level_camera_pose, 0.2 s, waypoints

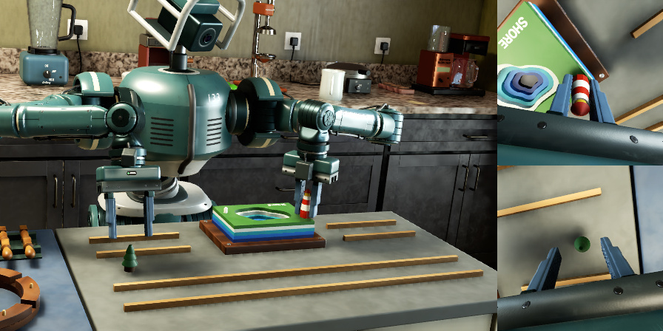R -181 460 1252, 13 95 -30, -91 0 -41, 56. L 163 462 1478, 0 100 0, 88 0 -48, 23. Base. Camera 537, 2 25 97, 100 -8 0
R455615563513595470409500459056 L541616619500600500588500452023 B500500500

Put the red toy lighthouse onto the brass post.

L541616619500600500594500467033
